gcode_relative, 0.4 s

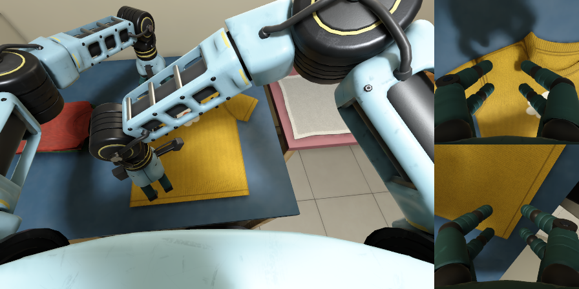R 268 151 842, 0 0 -100, -86 -51 0, 36, tips 19 -26 131, 19 26 131, -19 26 131, -19 -26 131. L 615 202 803, 0 0 -100, 9 -100 0, 36, tips 19 26 131, 19 -26 131, -19 -26 131, -19 26 131. Base. Head 0 62. Camera 119 1 1308, 47 0 -88, 0 -100 0

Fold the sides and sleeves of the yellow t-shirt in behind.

T1 G91 G1 X-5.9 Y6.4 Z-11.6 A-0.2 B-0.1 C15.0 S35.6
T2 G91 G1 X0.5 Y0.4 Z-4.8 A0.0 B0.0 C0.0 S36.2
